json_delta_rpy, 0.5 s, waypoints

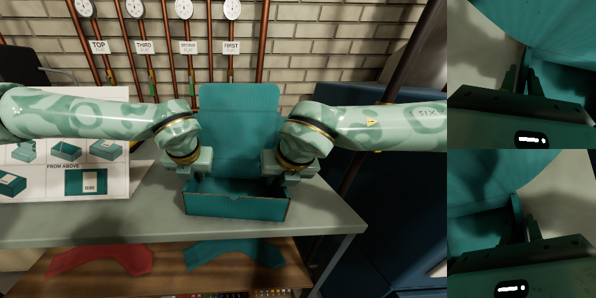R 607 -106 890, 48 0 -88, 1 -100 1, 24. L 613 116 886, 47 1 -88, -1 -100 -2, 24. Base. Head 5 28. Camera 279 8 1155, 88 8 -47, 9 -100 0

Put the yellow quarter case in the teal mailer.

{"right": {"position": {"x": -35.3, "y": 1.1, "z": 65.0}, "grip": 0.25}, "left": {"position": {"x": -34.6, "y": -1.1, "z": 65.7}, "rotation": {"roll": -0.1, "pitch": 0.1, "yaw": 0.0}, "grip": 0.26}, "base": {"forward": 0.0, "left": -0.1, "turn_left": 0.0}}
